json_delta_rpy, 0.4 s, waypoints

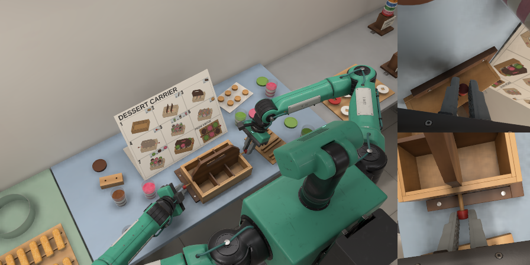R 452 -121 48, -2 34 -94, 100 1 -1, 14. L 449 193 42, 46 -71 -54, 77 1 64, 14. Base. Camera -158 456 1280, 52 -30 -80, -53 -84 -3

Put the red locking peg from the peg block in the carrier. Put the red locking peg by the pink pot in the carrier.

{"right": {"position": {"x": -1.0, "y": 6.5, "z": 0.5}, "grip": 0.00}, "left": {"position": {"x": -0.5, "y": -6.6, "z": 0.5}, "grip": 0.00}, "base": {"forward": 0.2, "left": -0.2, "turn_left": 0.0}}
